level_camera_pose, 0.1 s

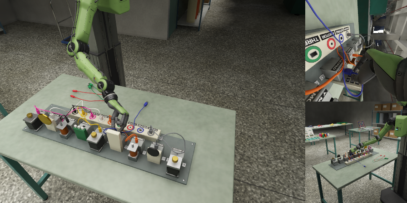R -173 677 574, -21 63 -75, 96 0 -27, 3, tips 15 32 124, 16 58 125, 6 43 74, -10 40 66. Base. Camera 796, -1 66 75, 100 1 0
R457669394479563425596500473003t500500500i500500500m500500500r500500500 B500500500

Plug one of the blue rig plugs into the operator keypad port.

R457670393479563425596500473001t500502500i500499500
